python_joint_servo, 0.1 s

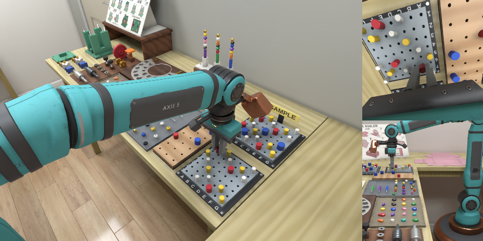R joints -5 -5 111 0 73 0, 593 48 33, 0 0 -100, -8 100 0, 15. Camera 232 -296 565, 42 64 -65, 80 -59 -6
arm.servo_j([-0.091, -0.089, 1.944, 0.000, 1.283, 0.008])
arm.gripper.move(0.015)

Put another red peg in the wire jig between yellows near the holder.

arm.servo_j([-0.092, -0.088, 1.946, 0.000, 1.280, 0.009])
arm.gripper.move(0.000)
